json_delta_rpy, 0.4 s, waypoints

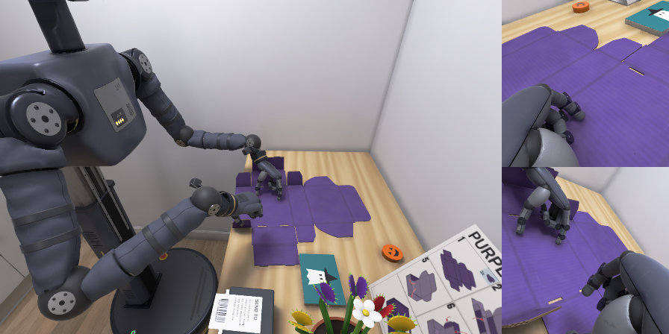R 463 -90 103, 10 17 -98, 73 66 19, 27, tips 15 17 124, 15 76 125, 7 44 74, -10 40 66, -21 40 59. L 529 108 16, -15 -45 -88, -94 34 -1, 51, tips 18 -1 124, 14 -90 125, 7 -43 74, -10 -40 66, -21 -39 60. Base. Camera 520 -612 660, -6 82 -57, 100 5 -4

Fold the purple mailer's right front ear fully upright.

{"right": {"position": {"x": 2.4, "y": 0.0, "z": -1.2}, "rotation": {"roll": 0.0, "pitch": 0.2, "yaw": 0.0}, "grip": 0.70, "thumb": {"thumb_x": 0.9, "thumb_y": -28.2, "thumb_z": -1.1}, "index": {"index_x": 0.2, "index_y": 28.2, "index_z": -1.0}, "middle": {"middle_x": 0.0, "middle_y": 0.1, "middle_z": 0.0}, "ring": {"ring_x": 0.0, "ring_y": 0.0, "ring_z": -0.6}, "little": {"little_x": -0.6, "little_y": 0.1, "little_z": -0.5}}, "left": {"position": {"x": -3.7, "y": -1.4, "z": -16.4}, "rotation": {"roll": 0.2, "pitch": -0.3, "yaw": -0.1}, "grip": 0.37, "thumb": {"thumb_x": -14.3, "thumb_y": -8.2, "thumb_z": -0.9}, "index": {"index_x": -0.8, "index_y": -0.2, "index_z": 0.8}, "middle": {"middle_x": 0.0, "middle_y": 0.0, "middle_z": -0.5}, "ring": {"ring_x": 0.0, "ring_y": 0.0, "ring_z": 0.1}, "little": {"little_x": 0.7, "little_y": 0.1, "little_z": -0.5}}, "base": {"forward": 0.1, "left": 0.0, "turn_left": 0.0}}
